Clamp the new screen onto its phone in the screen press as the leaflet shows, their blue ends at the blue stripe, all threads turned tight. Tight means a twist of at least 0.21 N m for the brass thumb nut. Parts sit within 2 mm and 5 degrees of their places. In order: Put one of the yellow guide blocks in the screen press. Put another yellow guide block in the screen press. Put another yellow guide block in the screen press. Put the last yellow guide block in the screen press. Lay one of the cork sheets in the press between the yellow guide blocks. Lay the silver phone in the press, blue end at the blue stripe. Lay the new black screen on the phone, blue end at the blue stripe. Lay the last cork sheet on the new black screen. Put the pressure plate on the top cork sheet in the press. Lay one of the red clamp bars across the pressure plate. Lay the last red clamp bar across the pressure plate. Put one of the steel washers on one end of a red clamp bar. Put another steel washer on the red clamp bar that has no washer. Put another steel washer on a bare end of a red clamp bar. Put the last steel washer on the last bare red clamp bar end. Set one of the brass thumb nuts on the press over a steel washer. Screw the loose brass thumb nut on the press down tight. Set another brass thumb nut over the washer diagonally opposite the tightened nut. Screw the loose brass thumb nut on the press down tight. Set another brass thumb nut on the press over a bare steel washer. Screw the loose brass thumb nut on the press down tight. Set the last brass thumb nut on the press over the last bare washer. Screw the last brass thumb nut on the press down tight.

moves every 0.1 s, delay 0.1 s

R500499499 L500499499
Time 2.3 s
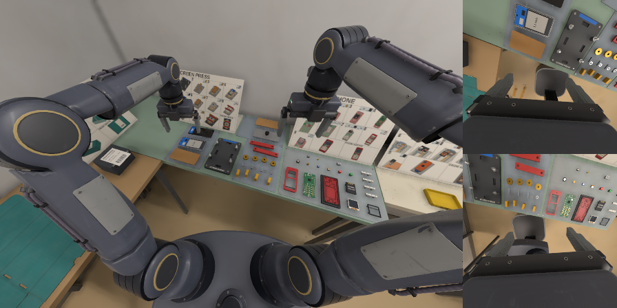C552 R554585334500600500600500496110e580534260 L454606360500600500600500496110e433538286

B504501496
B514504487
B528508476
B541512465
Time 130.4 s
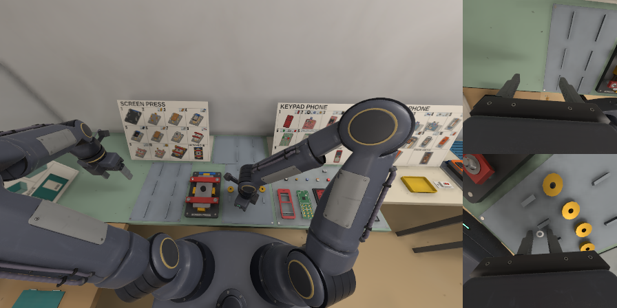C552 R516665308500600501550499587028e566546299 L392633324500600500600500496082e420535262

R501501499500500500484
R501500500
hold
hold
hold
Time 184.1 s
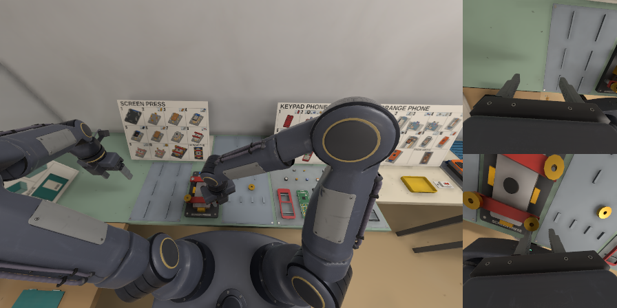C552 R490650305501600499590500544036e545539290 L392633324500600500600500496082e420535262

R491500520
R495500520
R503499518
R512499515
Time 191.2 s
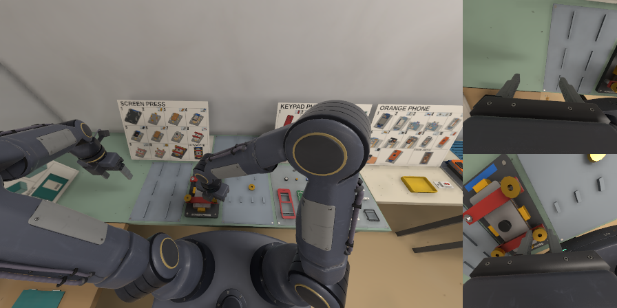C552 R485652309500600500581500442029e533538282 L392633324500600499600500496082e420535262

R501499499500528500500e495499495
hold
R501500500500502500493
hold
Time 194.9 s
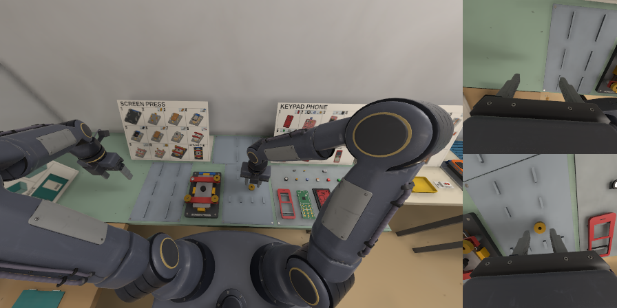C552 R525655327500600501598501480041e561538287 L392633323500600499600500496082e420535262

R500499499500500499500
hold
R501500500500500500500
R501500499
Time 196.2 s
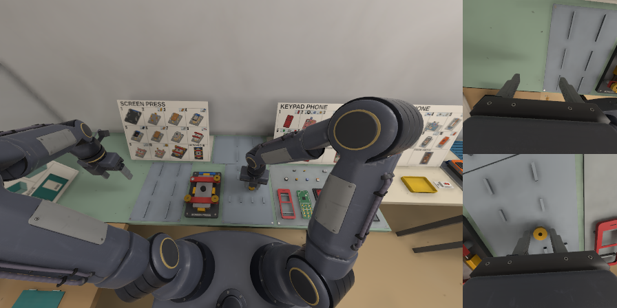C552 R525663327500600500598500480041e557541293 L392633323500600499600500496082e420535262

hold
hold
R501500499500500500493
hold
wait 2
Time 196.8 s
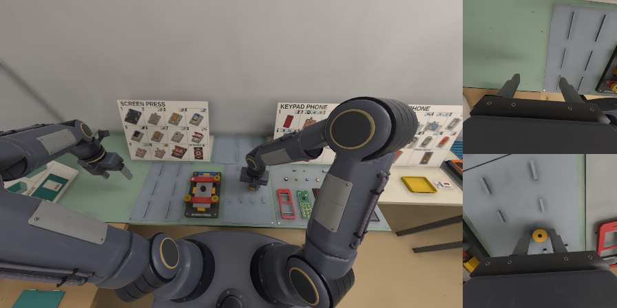C552 R525664327500600500598500480034e557542294 L392633323500600499600500496082e420535262

R500499499500500500493
hold
R500499499500500501493
hold
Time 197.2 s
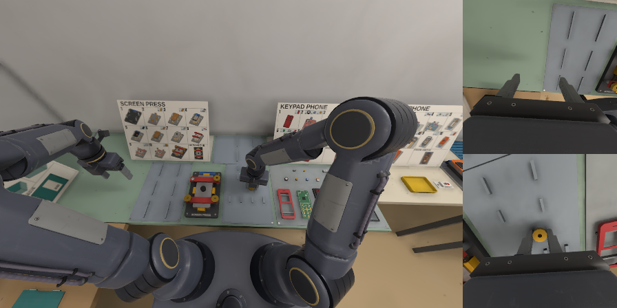C552 R525664327500600500598500480028e557542294 L392633323500600499600500496082e420535262

hold
hold
R501493500
R501481500
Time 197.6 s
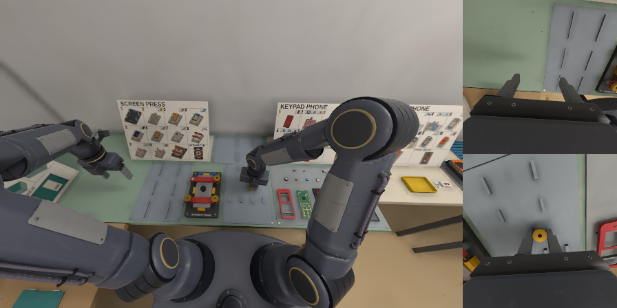C552 R525663327500600500598500480027e558541293 L392633323500600499600500496082e420535262

R496469500500495500500
R488459500500485500500
R478464501500473500500
R468478502500462500500
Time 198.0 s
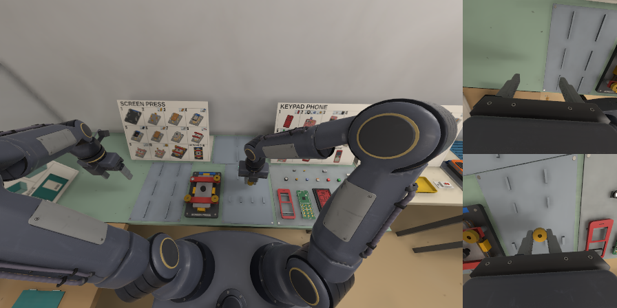C552 R522650328499600500600501495027e561538287 L392633323500600499600500496082e420535262

R462490503500454499500
R461497503500452500500
R460499503500451500500
R460500503500452500500e486516526
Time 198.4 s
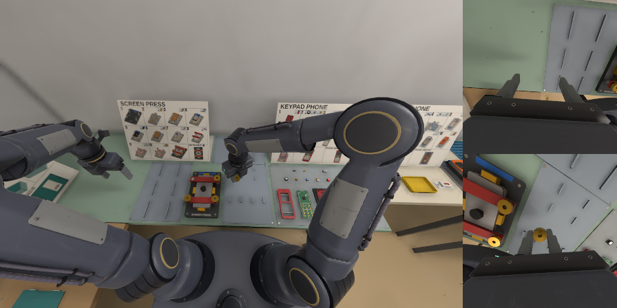C552 R506646329500600500581500559027e558540291 L392633324500600499600500496082e420535262

R459499502500452501500
R461499503500452501500
R461499503500452501500
R460499502500451500500
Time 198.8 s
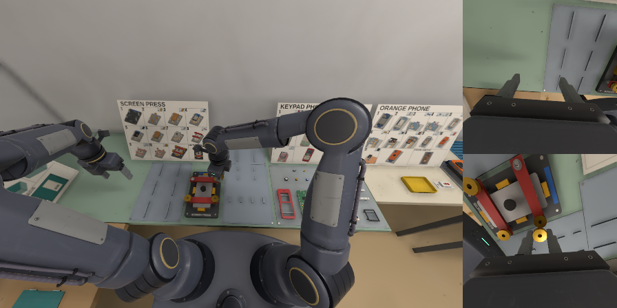C552 R488646331500600499522501598027e551547302 L392633323500600500600500496082e420535262

R461499502501453500500
R461499503501452501500
R462500503500453501500
R463501503500455501500
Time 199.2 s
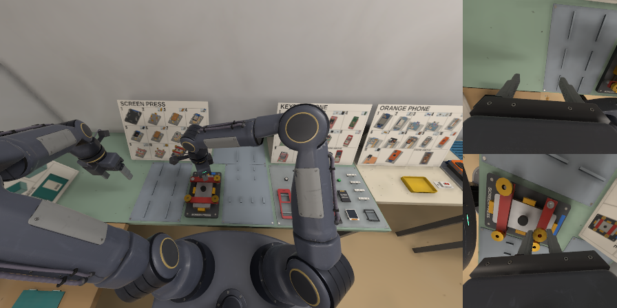C552 R471646332500600499453501588027e541556310 L392633323500600500600500496082e421535262

R469504501500462501500
R478508501501472501500
R488508500501484500500
R495504499500493500500
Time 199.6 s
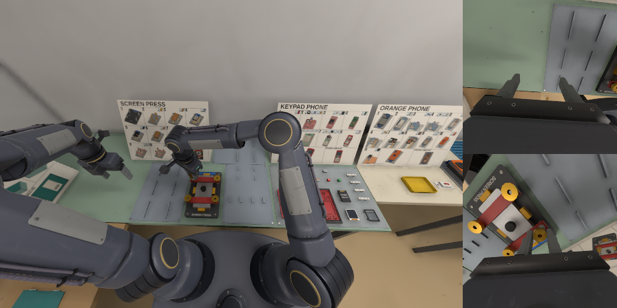C552 R459648333500600500416500555027e532565314 L392633323500600499600500496082e421535261

hold
hold
hold
R502501500
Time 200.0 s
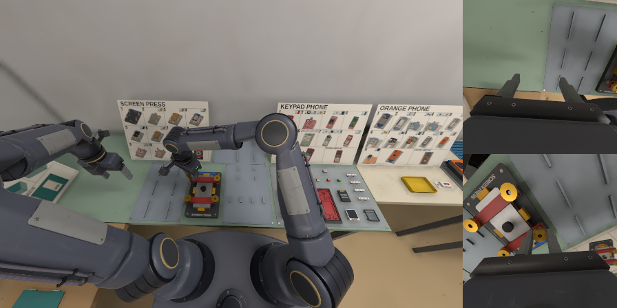C552 R458649333500600499415501552027e530566315 L392633323500600499600500496082e421535261

R502503500501500501500
R502506500
R501506499
R500504498
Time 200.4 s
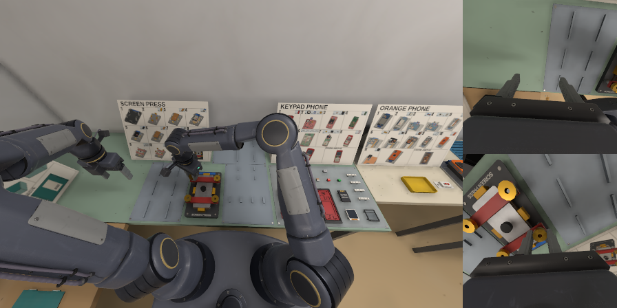C552 R458651334499600500415499552027e531566315 L392633323500600499600500496082e421535262

hold
hold
R501498499
R502493499
R502492499
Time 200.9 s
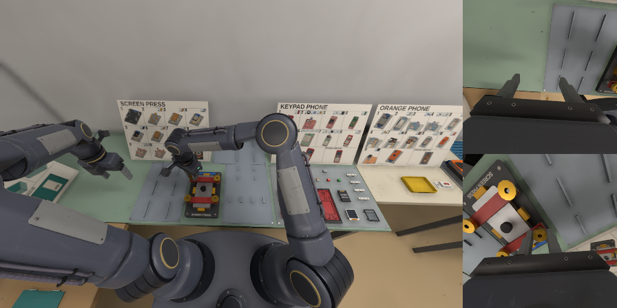C552 R459651334500600500415500552027e531567315 L392633323500600499600500496082e421535262

hold
hold
R500499499501501500500
hold
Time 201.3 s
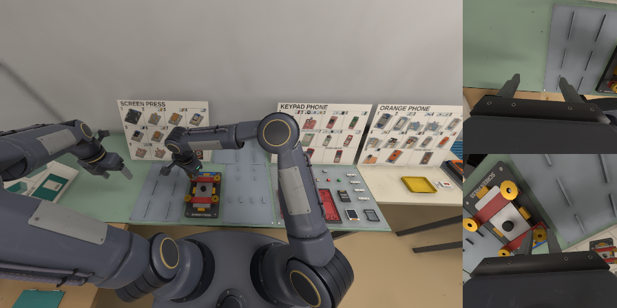C552 R459649334499600500415499552027e531566315 L392633323500600499600500496082e421535262

hold
R501500499499500500500
R500502499
R500505499
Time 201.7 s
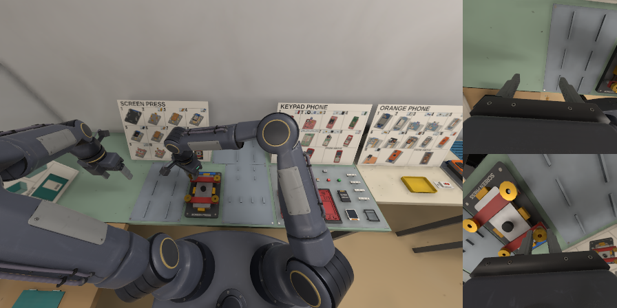C552 R458650333500600500415500553027e531566315 L392633323500600499600500496082e421535262

R500507499
hold
R501501499
R501500499
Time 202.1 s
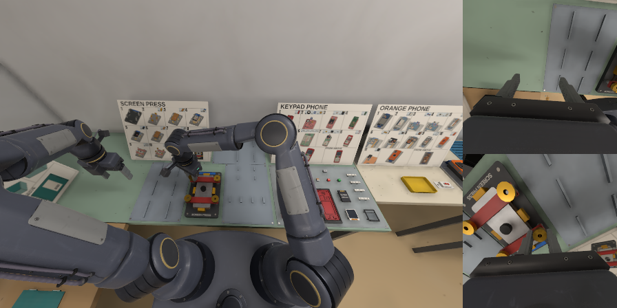C552 R458652333500600500415500553027e530567315 L392633323500600499600500496082e421535262

hold
R501500499500504500500
R501500499500524500500
R501500499500547500500e495494494
R501500500500558500500
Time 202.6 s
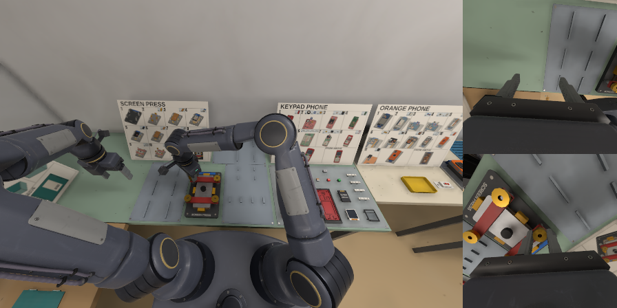C552 R458652333499600500431500572027e530566315 L392633323500600499600500496082e421535262

R501500500500559500500
R501500500501560500500
R501500500501562500500
R501500500500560500500
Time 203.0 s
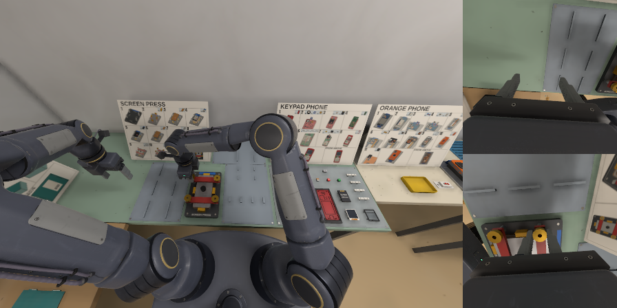C552 R458652333499600500511500599027e527561310 L392633323500600499600500496082e421535262

R501500500500561500500
R501500500501561500500
R501499500501556500500
R501499500500536500500
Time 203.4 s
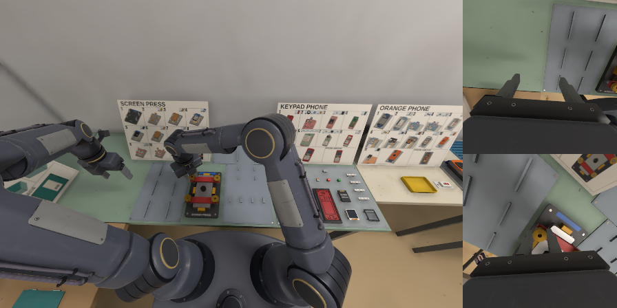C552 R458652333500600501589500545027e521557302 L392633324500600499600500496082e421535262

hold
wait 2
R501499500501500500510
R501499500500500500509
hold
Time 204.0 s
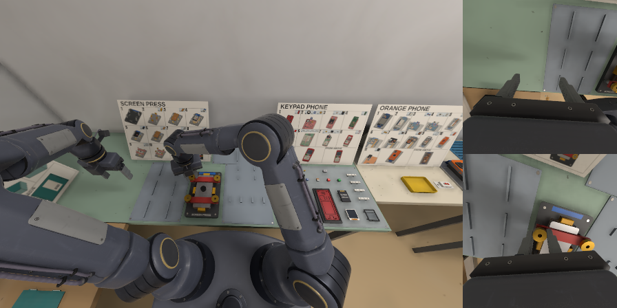C552 R458652333500600501594500533027e520556301 L392633324500600499600500496082e421535262

hold
R501499500501499500500
hold
R501498504
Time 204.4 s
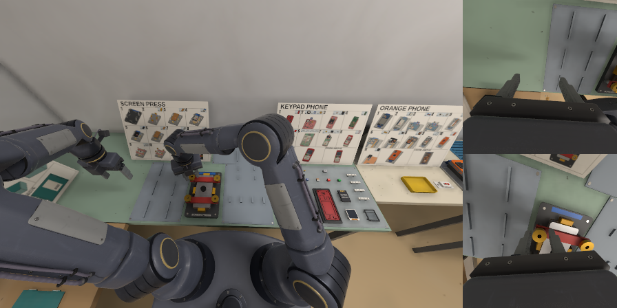C552 R458652334500600501594500534036e520556301 L392633323500600499600500496082e421535262

R500496513
R504495518
R511497516
R519498512
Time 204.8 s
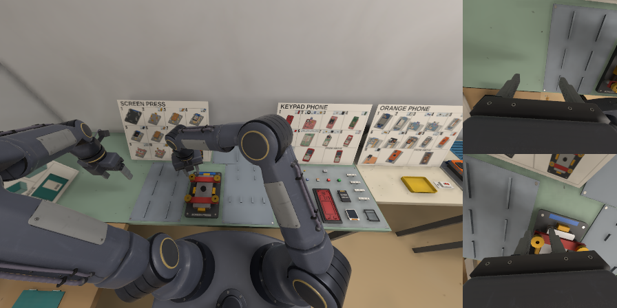C552 R460650340500600501594500534036e521558304 L392633323500600499600500496082e421535262

R523499504e516496505
R520499495500500500500
R515499487
R510499481
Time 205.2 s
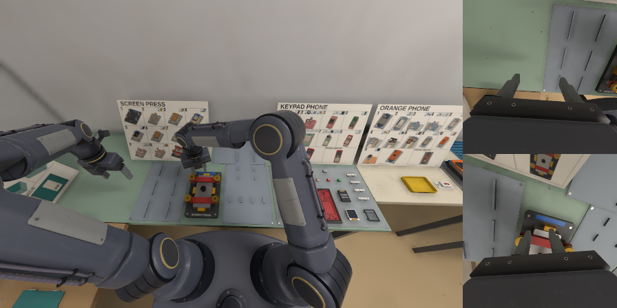C552 R467650339500600501594500534036e527554304 L392633323500600499600500496082e420535261

R507500478
R501499479
R491499482
R483499487
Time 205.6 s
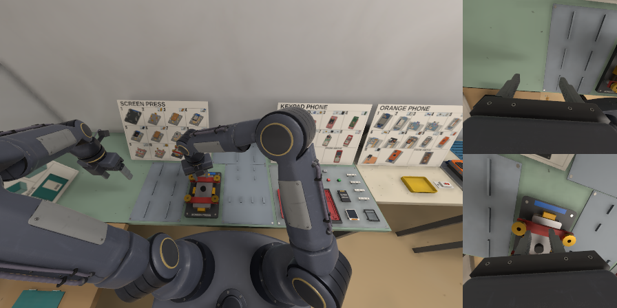C552 R469650332501600501594499534035e528551301 L392633323500600499600500496082e420535262

R478499493
R480499503
R484499514
R490499521
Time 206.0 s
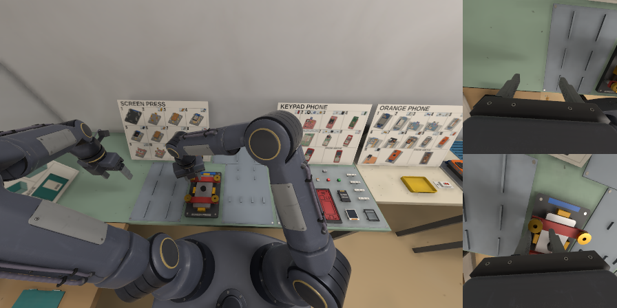C552 R461650331501600500594499534036e523553300 L392633324500600500600500496082e421535262

R495500522
R501500519
R510499517
R518499512
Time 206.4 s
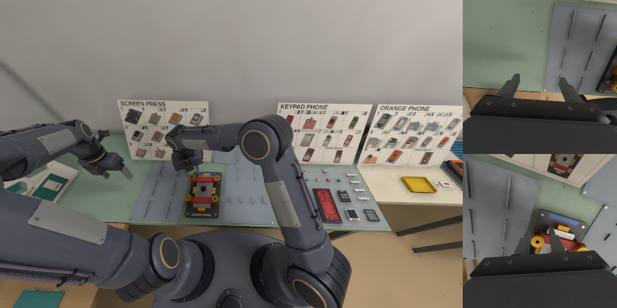C552 R459651339500600500594500534036e521558304 L392633323500600500600500496082e421535262

R523500505
R520499495
R515499487
R510499481
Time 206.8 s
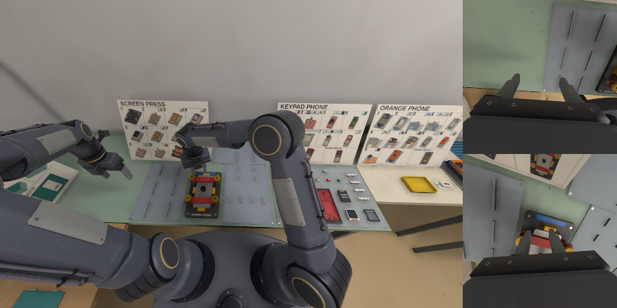C552 R467651339500600501594500534036e527554303 L392633323500600499600500496082e421535261

R507500478
R501499479
R492499481
R484499487
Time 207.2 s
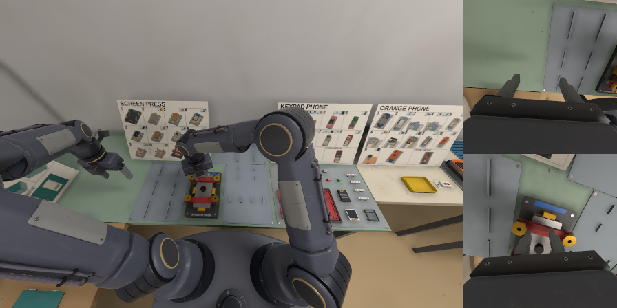C552 R468651332501600501594499534035e528551300 L392633323500600499600500496082e420535262

R479499494
R481499503
R484500514
R490500521
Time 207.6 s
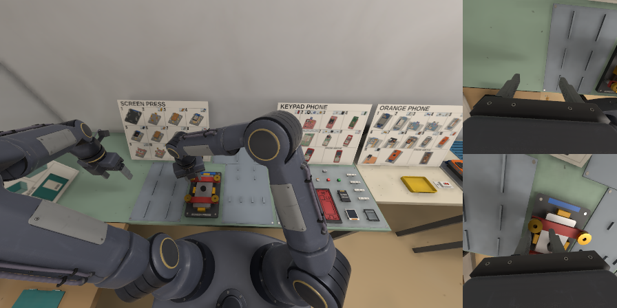C552 R461651331500600500594499534036e523553300 L392633324500600500600500496082e421535262

R495500522
R501499519
R510499517
R518499511
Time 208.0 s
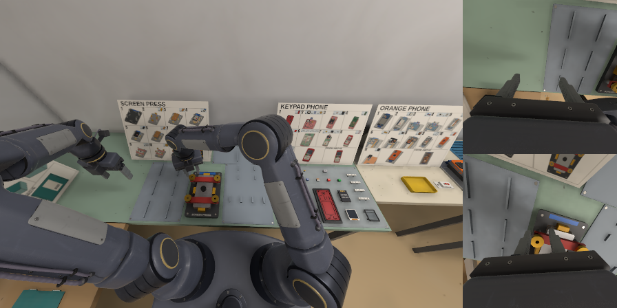C552 R460651340500600500594500534036e521558304 L392633323500600499600500496082e421535262

R523499505
R520499496
R516500487
R510499481
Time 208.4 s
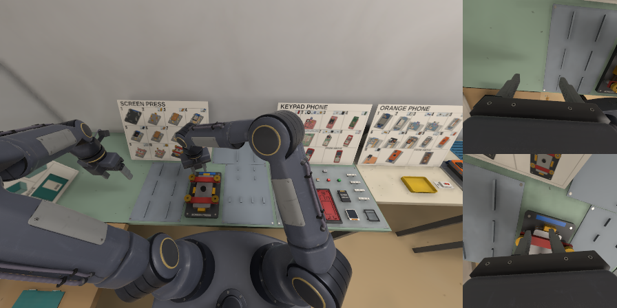C552 R467651339500600501594500534036e526554303 L392633323500600499600500496082e421535261

R507499477
R501499479
R492500481
R483500487
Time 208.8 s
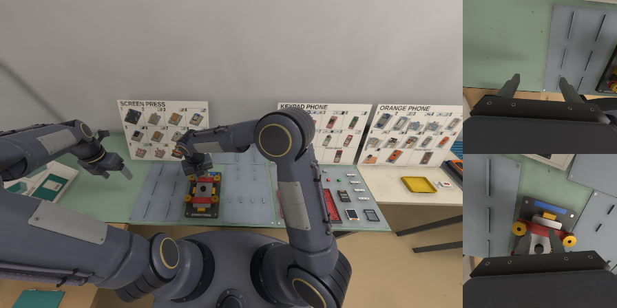C552 R468651332500600501594499534035e528551300 L392633323500600499600500496082e420535262

R478500493
R480500503
R485499514e491513510
R491499520
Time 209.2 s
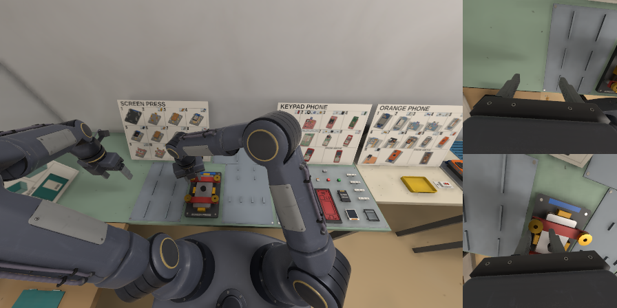C552 R460651331501600500594499534036e522553300 L392633324500600499600500496082e421535262

R495499522
R501500519
R510500517
R518500511
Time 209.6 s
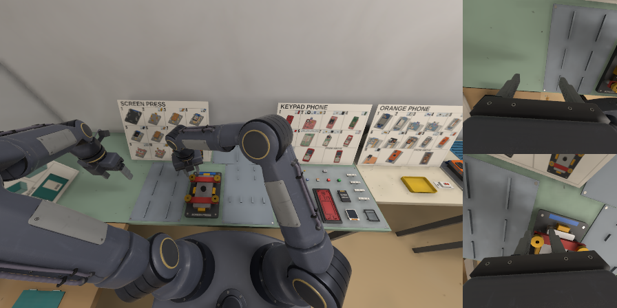C552 R459651339500600500594500534036e521558304 L392633323500600499600500496082e421535262

R522500504
R520499496
R515499487
R511499480
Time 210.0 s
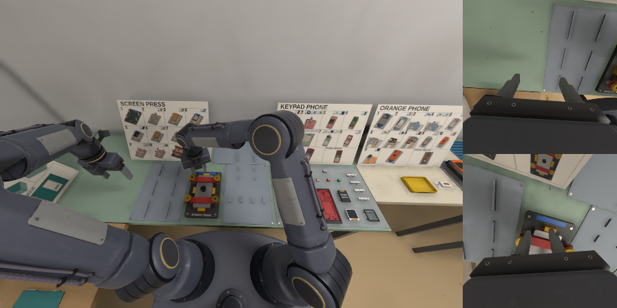C552 R467651340500600501594500534036e526556305 L392633323500600499600500496082e421535261

R507499477
R501499479
R492500482
R484499487
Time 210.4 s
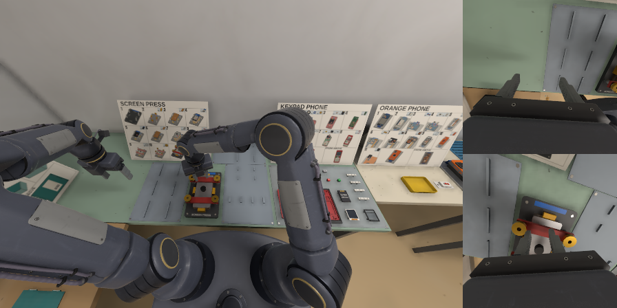C552 R468651332500600501594499534035e528552301 L392633323500600499600500496082e420535262

R479499493
R479499503
R483500514
R490501516
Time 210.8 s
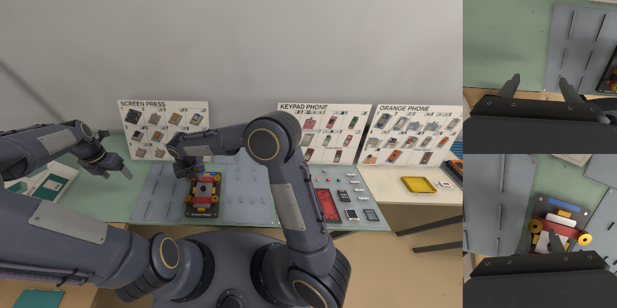C552 R460651331501600500594499534036e523554301 L392633324500600500600500496082e421535262

R496503508
R498503500
R499501498
hold
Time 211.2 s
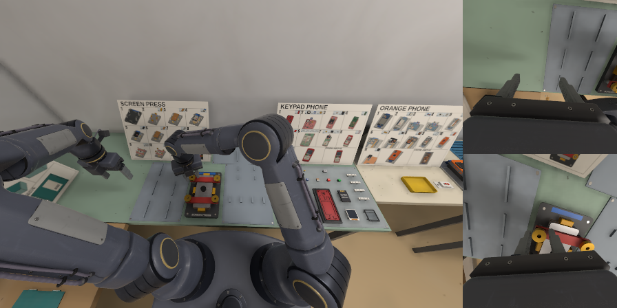C552 R458653334500600500594500534036e520557302 L392633323500600499600500496082e421535262

hold
R500496509
R501494517
R508496518
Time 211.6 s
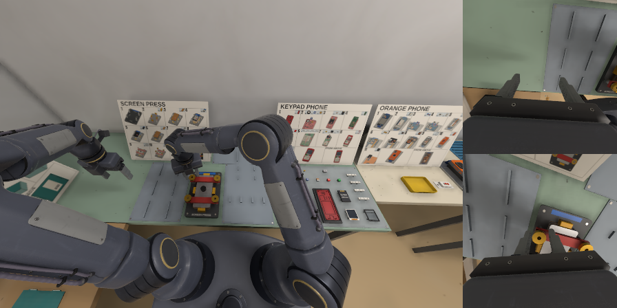C552 R458652336500600501594500534036e520557303 L392633323500600500600500496082e421535262

R515498515
R522499508
R523499500
R518499492
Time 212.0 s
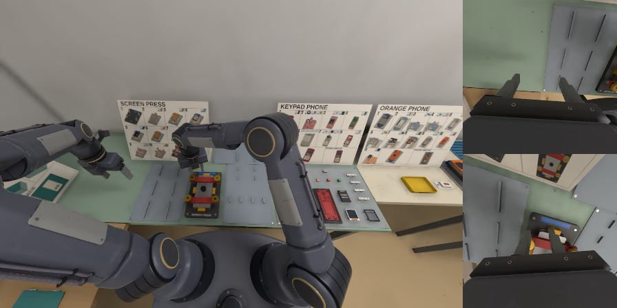C552 R465651341500600501594500534036e525556304 L392633323500600499600500496082e421535261

R513499483
R508499479
R505500478
R497500480
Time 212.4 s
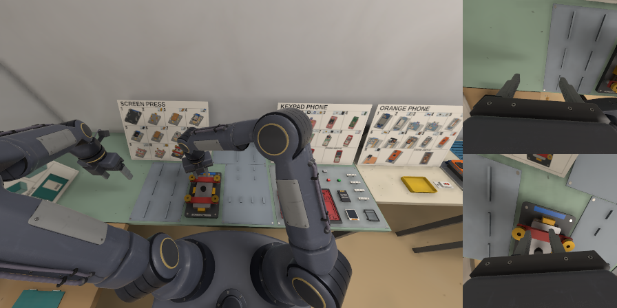C552 R469651335500600501594499534036e528553302 L392633323500600499600500496082e421535262

R488499484
R480499490
R478499498
R482499509
